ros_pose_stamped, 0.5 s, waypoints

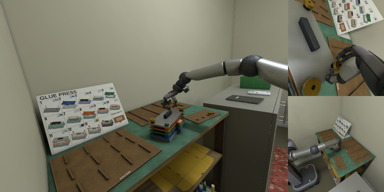R 660 -143 92, 0 0 -100, 76 65 0, 18, tips 13 18 91, 14 61 91, 5 37 62, -8 34 56. Base. Camera 156 427 366, 77 -59 -24, -62 -78 -10
pose: {position: {x: 0.6595, y: -0.1426, z: 0.0924}, orientation: {x: 0.421, y: 0.907, z: 0.000, w: 0.002}}
gripper: {position: 0.0185}
thumb: {thumb_x: 0.0135, thumb_y: 0.0175, thumb_z: 0.0905}
index: {index_x: 0.0140, index_y: 0.0605, index_z: 0.0914}
middle: {middle_x: 0.0054, middle_y: 0.0367, middle_z: 0.0621}
ring: {ring_x: -0.0079, ring_y: 0.0338, ring_z: 0.0556}
base: {forward: 0.0000, left: 0.0000, turn_left: 0.000}

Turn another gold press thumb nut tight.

pose: {position: {x: 0.6714, y: -0.1494, z: 0.0913}, orientation: {x: 0.421, y: 0.907, z: 0.000, w: 0.000}}
gripper: {position: 0.0178}
thumb: {thumb_x: 0.0133, thumb_y: 0.0178, thumb_z: 0.0904}
index: {index_x: 0.0142, index_y: 0.0611, index_z: 0.0911}
middle: {middle_x: 0.0054, middle_y: 0.0367, middle_z: 0.0616}
base: {forward: 0.0001, left: 0.0001, turn_left: 0.000}
